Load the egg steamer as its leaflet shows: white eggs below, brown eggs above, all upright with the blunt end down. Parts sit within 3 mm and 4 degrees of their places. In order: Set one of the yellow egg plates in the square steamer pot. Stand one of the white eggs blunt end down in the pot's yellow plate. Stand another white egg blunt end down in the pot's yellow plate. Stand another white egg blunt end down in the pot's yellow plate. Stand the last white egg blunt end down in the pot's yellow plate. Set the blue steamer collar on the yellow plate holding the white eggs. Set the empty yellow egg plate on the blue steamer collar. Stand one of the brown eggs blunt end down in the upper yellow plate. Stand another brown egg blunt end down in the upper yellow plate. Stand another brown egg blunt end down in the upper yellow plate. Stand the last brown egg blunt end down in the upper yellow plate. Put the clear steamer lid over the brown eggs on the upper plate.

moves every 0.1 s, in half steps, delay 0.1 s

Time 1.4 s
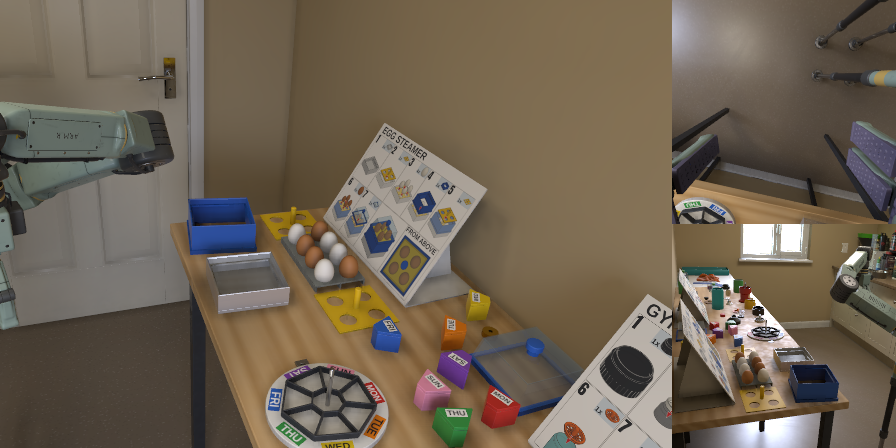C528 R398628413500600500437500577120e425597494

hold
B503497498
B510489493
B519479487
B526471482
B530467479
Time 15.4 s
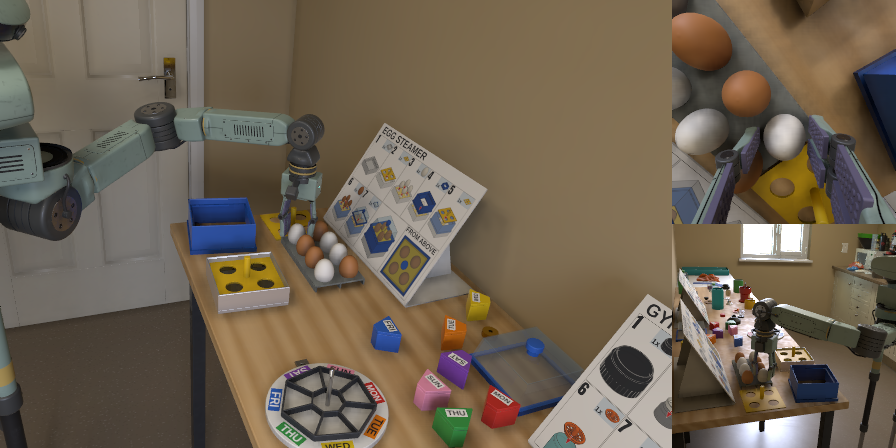C528 R495669559500600500404500527050e408620580

hold
hold
R500500500500500500490
hold
hold
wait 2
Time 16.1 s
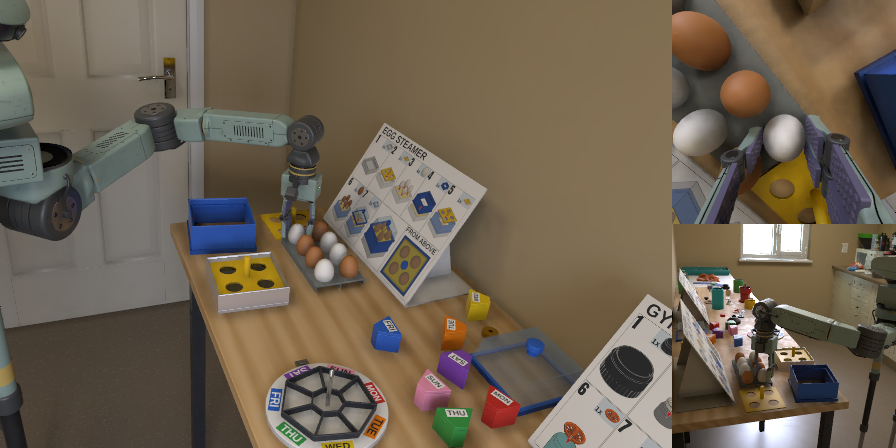C528 R495669559500600500404500527043e408620580

hold
R500490500500500500497
R500474500
R500450500
R500426500
R491416489500492500500
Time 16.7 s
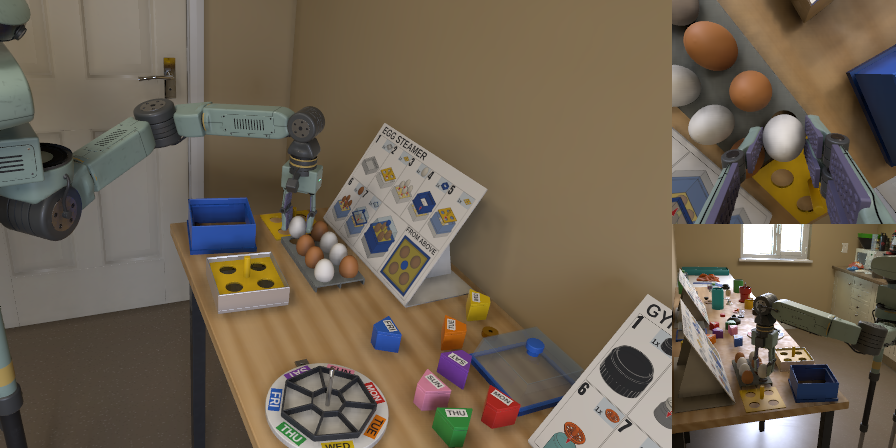C528 R495659559500600500404500527042e408615579

R477428470500480500500
R464452455500470500500
R457470446500464500500
R455484442500462502500
R453494442500462502500
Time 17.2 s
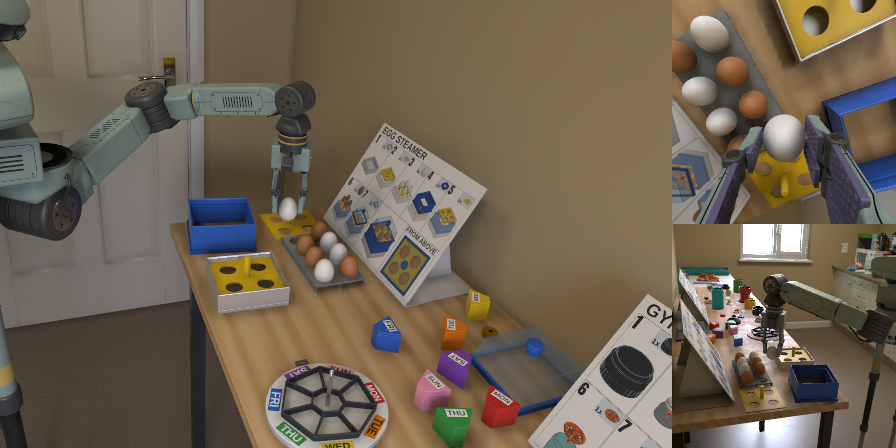C528 R488648549501600501400501504042e405608578

R455500442498462500500
R453500442498462500500
R453500442498462502500
R453500440500462502500
R455500440500462502500
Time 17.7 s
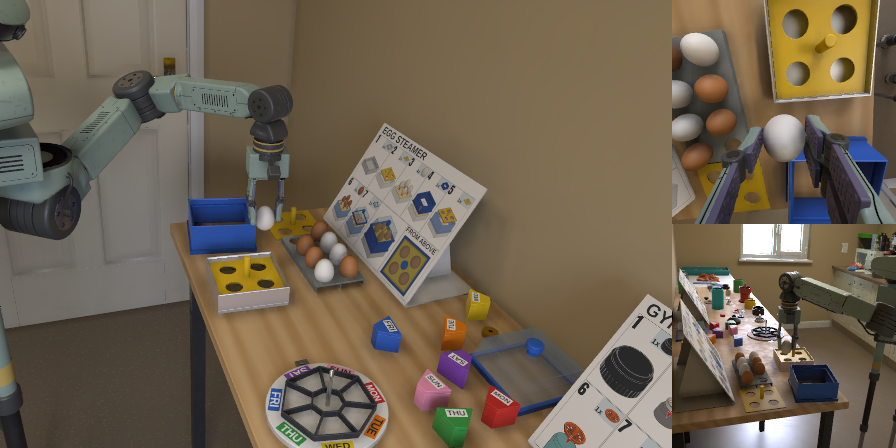C528 R475647532500600501405501467042e398601578

R453500440498462500500e492494499
R453504442498462500500e498508504
R453510442498464502500e502506502
R460514448500470502500e512514503
R469516459500482500500e514522505
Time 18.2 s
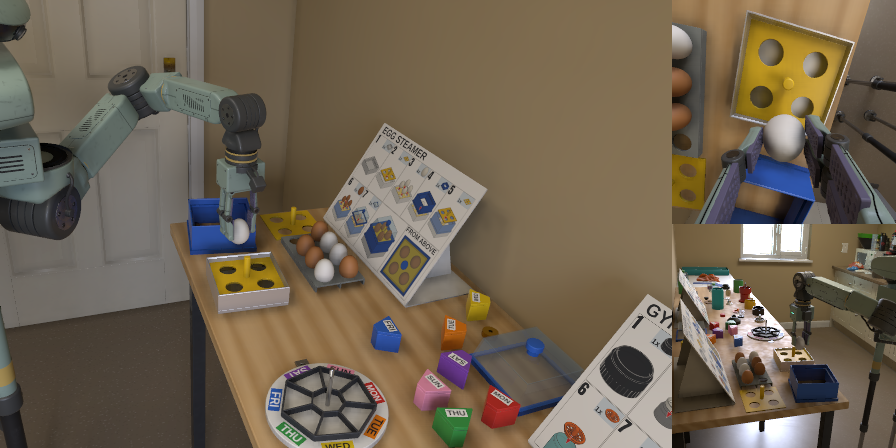C528 R463649517500600501420501439042e397601578

R480514474
R491506489498498500500
hold
hold
R502500500500500502500
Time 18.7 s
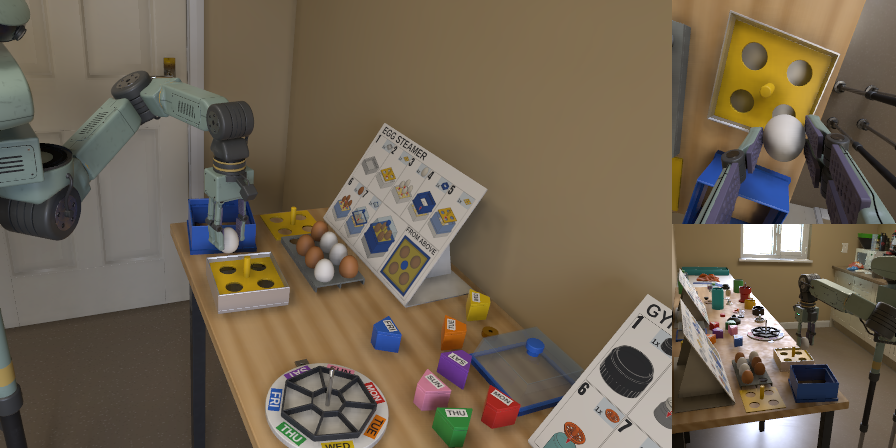C528 R461651513501600500423501436042e398603578

hold
R500500500
R500508500
R500520500
R500534500
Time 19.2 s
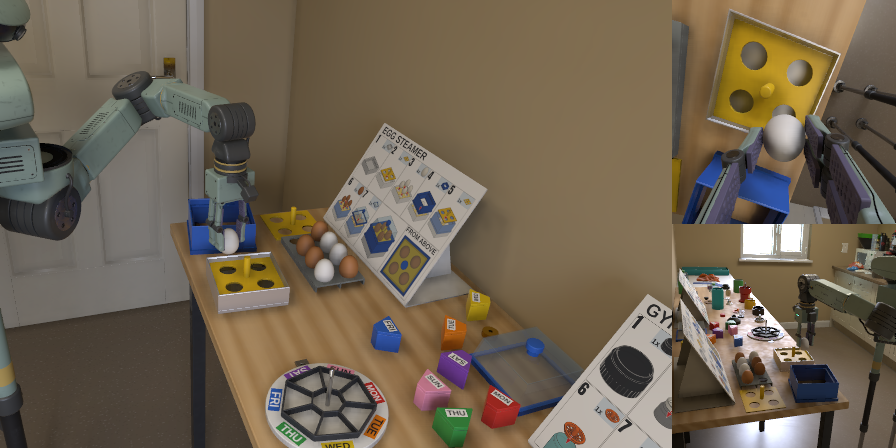C528 R461653513500600500423500436042e399603578

R500548500
R500546500
R500536500
R500526500500500498500
R500518500
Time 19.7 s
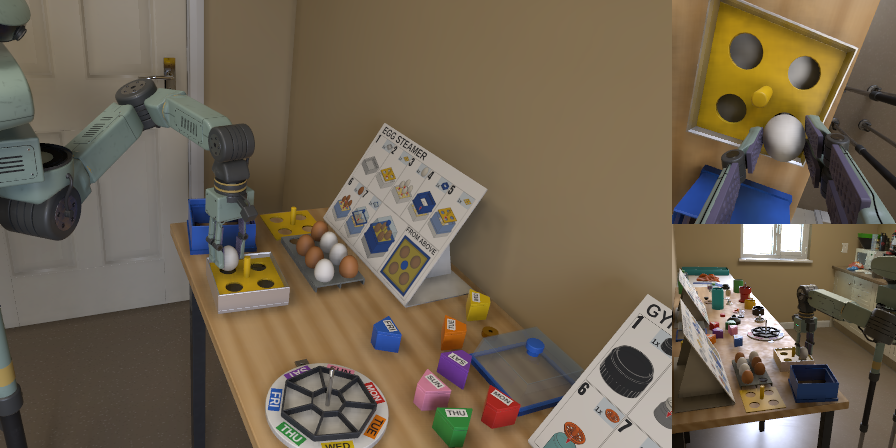C528 R461663513500600500423500436042e399608580

R500512500
R500506500
hold
hold
R500502500500500500508
hold
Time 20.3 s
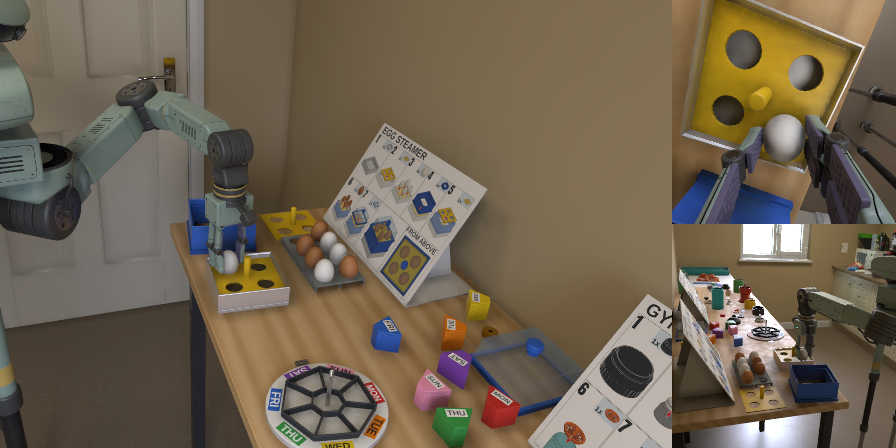C528 R461664513501600500423501436043e399608580

hold
hold
R500490500
R500472500
R508450501500498500500
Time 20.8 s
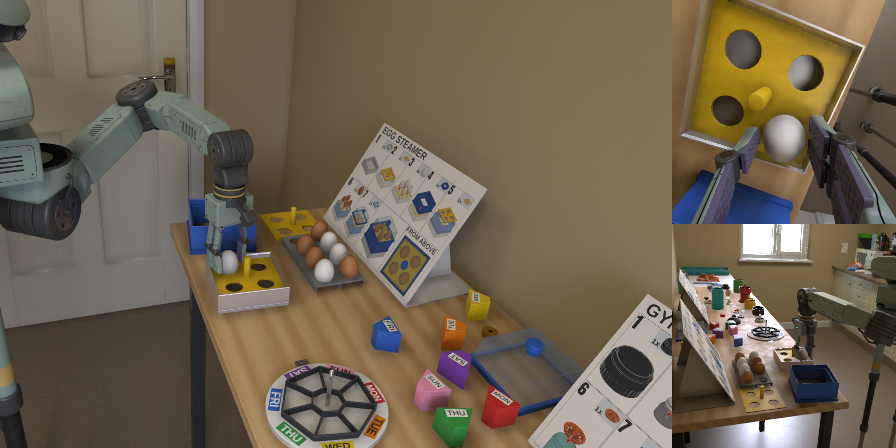C528 R461663513501600500423501436050e399607580

R524432504500494500500
R552436507500484500500
R582458509500472502500
R603482511500464502500
R611496514500462500500
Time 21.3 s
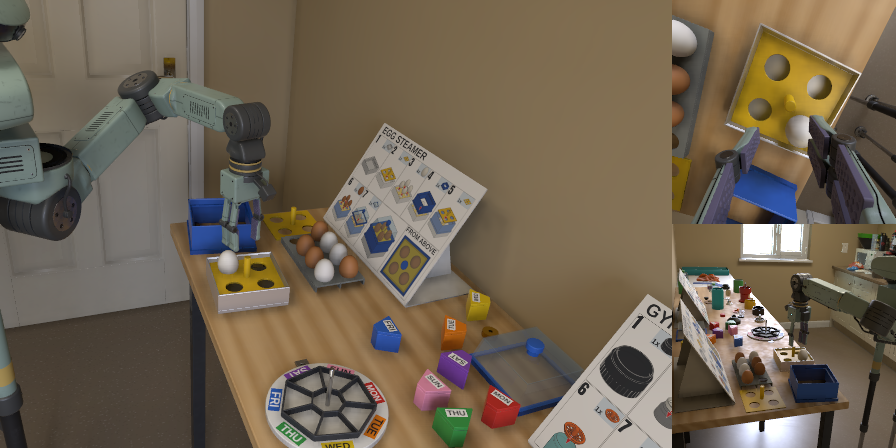C528 R473650515500600500433500426050e408600573

R615500516500460498500
R611502514502460498500
R607510513502460498500
R601522513502464498500
R585532511500470498500
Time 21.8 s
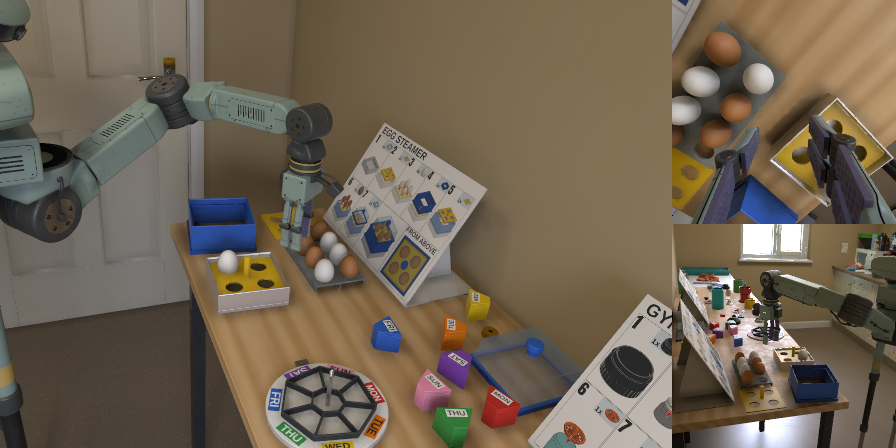C528 R502650519499600500462500407050e426600562

R560536507500482498500
R530528505
R512514501500498498500
hold
hold
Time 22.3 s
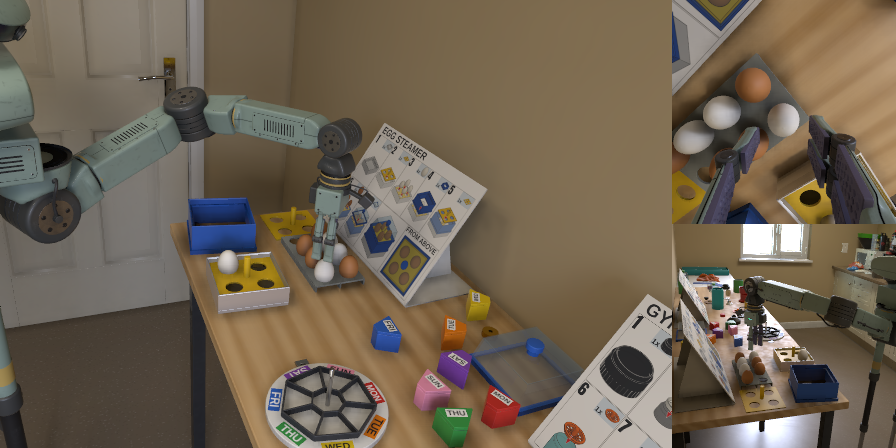C528 R512656520499600500473500404050e431604559

hold
R498516502
R498534502
R500548500
R502548498
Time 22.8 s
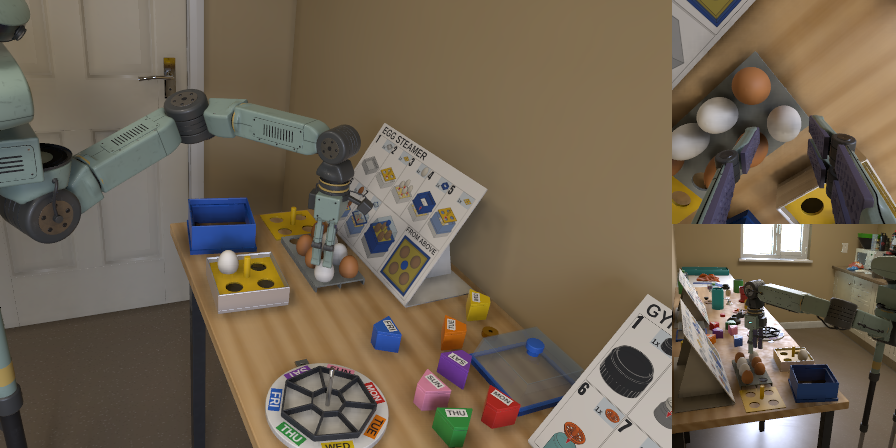C528 R512662521500600500473500404050e431606561

R500540500
R500526500
R500512500
hold
hold
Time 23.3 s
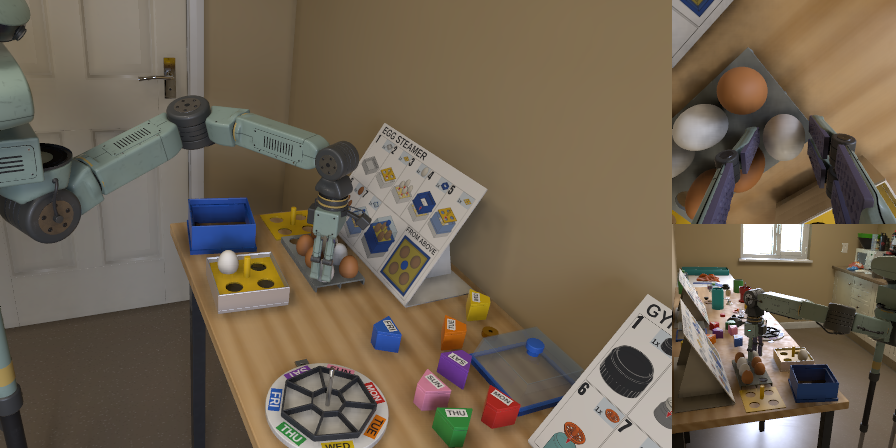C528 R512668520500600500473500404050e432609561

hold
R498500500500500500490
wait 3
R500500500500500500497
hold
R500490500
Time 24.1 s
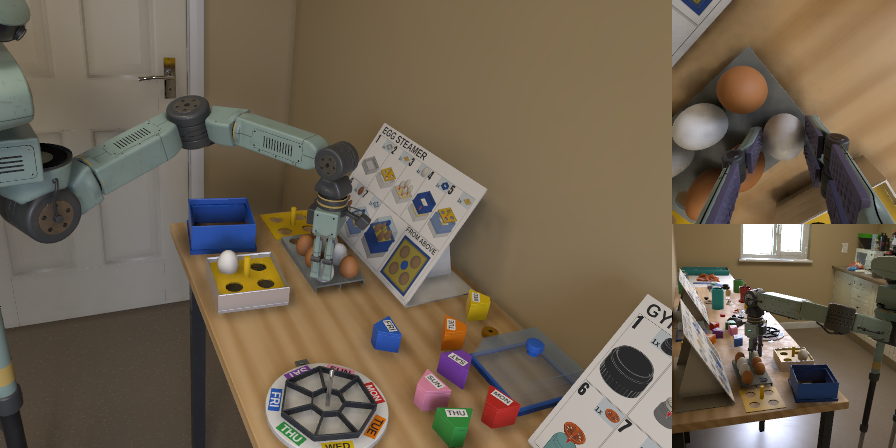C528 R512668521500600500473500404042e432609562

R500474500
R500450500
R500426500
R490418495500492500500
R473426486500480500500e484466497
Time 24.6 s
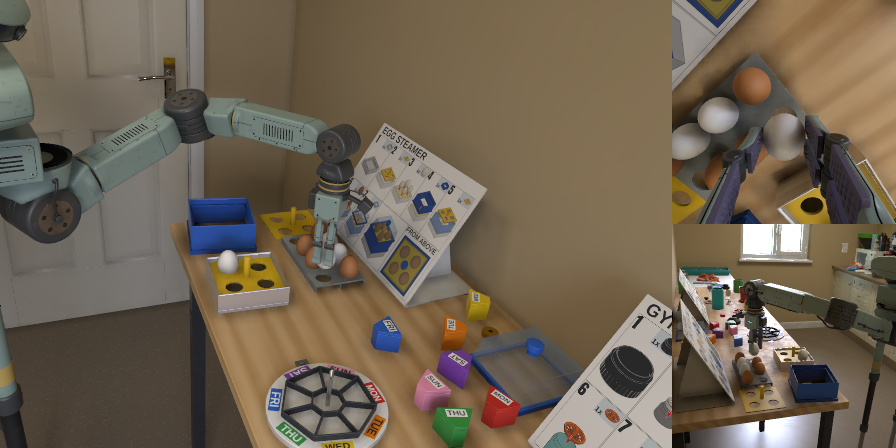C528 R512655520500600500475500403042e430603560

R458448480502470500500e481488510
R448468477500464500500e476494518
R442484473500462502500e470490519
R438492471500462502500e474498520
R438496471500462502500e478508522
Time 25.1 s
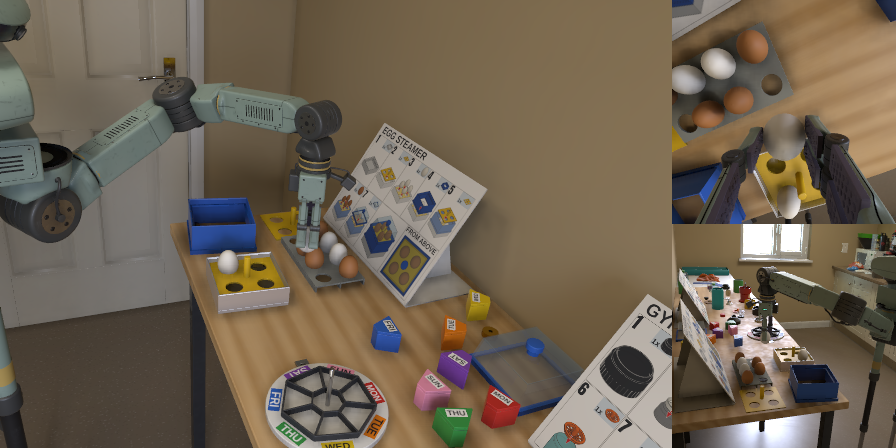C528 R498646514501600500505500400042e424600563

R436500472500462502500
R438500473500462500500
R436500470500462500500e477500516
R438500471498462502500e484512517
R440502471498462502500e481500512
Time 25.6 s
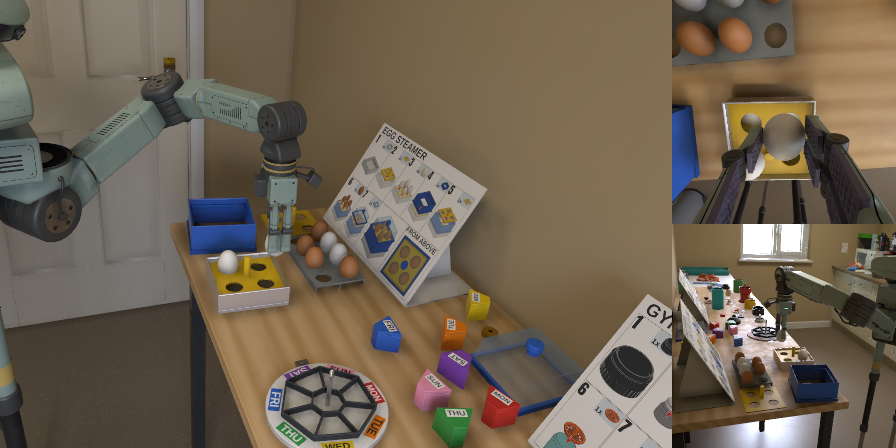C528 R482646506501600500538500408042e418600568

R438506471500462502500e483500513
R438510471500464502500e491516513
R446516475498470502500e491516513
R458520480498480500500e489506509
R473516488
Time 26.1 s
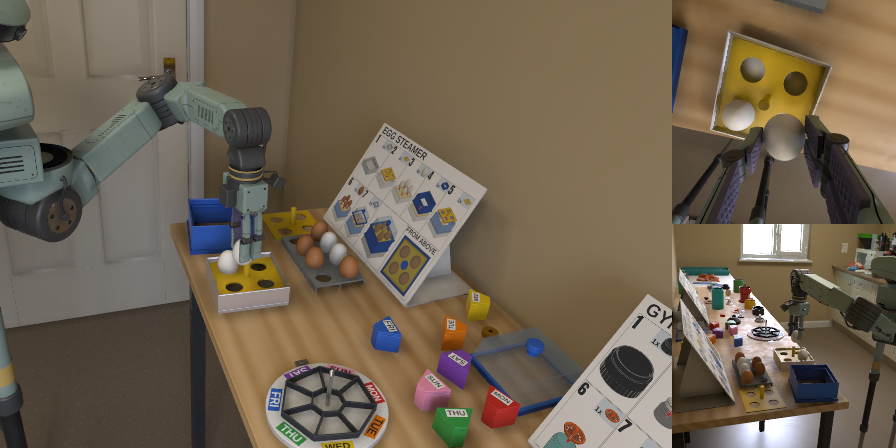C528 R469649499501600500562499421042e414601570

R486508495500498502500
hold
hold
R502514498
R500528498
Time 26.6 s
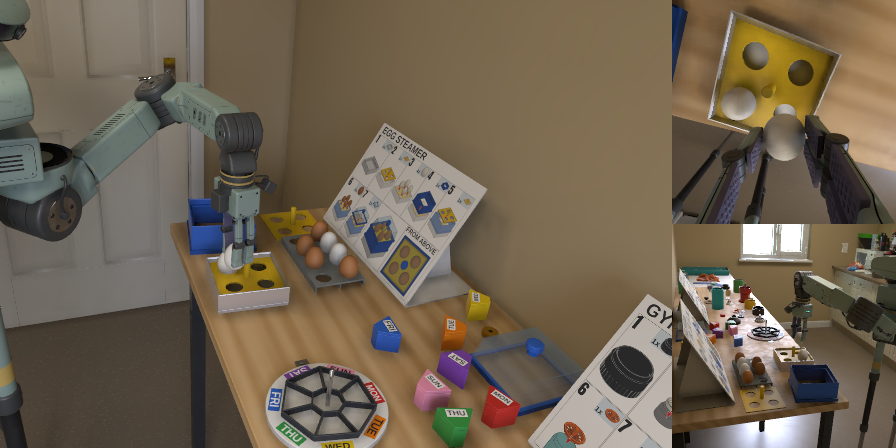C528 R466651498500600500564500423042e413601571

R500544498
R500548500502500500500
R500542500
R500530500
R500520500
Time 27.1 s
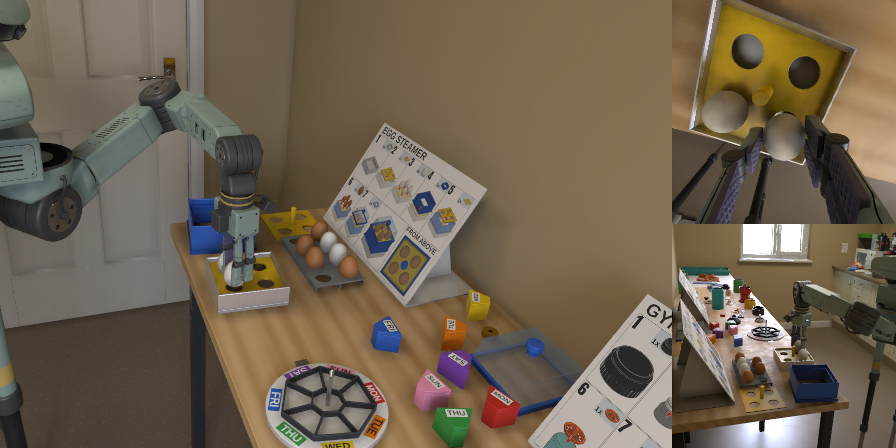C528 R466662498500600501563501423042e415605572

R500516500
R500510500
hold
hold
R500502500500500500508
